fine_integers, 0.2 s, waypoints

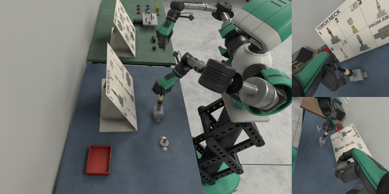R 374 -295 265, 1 1 -100, 58 81 1, 21, tips 15 29 124, 23 65 125, 6 65 125, -10 43 56, -22 42 51. L 399 -2 167, 0 0 -100, -95 -31 0, 9, tips 18 -30 106, 18 -64 108, 6 -44 72, -10 -40 62, -21 -39 57. Base. Camera 570 862 973, -8 -72 -69, -100 3 8
37442,-29456,26458,9587,29853,202,2095,1468,2880,12407,2307,6488,12491,603,6463,12466,-971,4304,5569,-2206,4196,5102,39916,-179,16718,-25417,18458,71,872,1810,-3005,10587,1800,-6390,10812,622,-4364,7229,-988,-4038,6229,-2114,-3857,5667,0,0,0

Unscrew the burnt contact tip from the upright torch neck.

37448,-29442,26481,9587,29853,181,578,1668,4572,11919,2193,5503,12190,602,5831,12234,-983,4238,5587,-2161,4158,5101,40107,-195,16793,-19907,24344,-46,850,1800,-3001,10588,1819,-6359,10805,621,-4385,7343,-998,-3980,6388,-2090,-3839,5833,-6,2,0
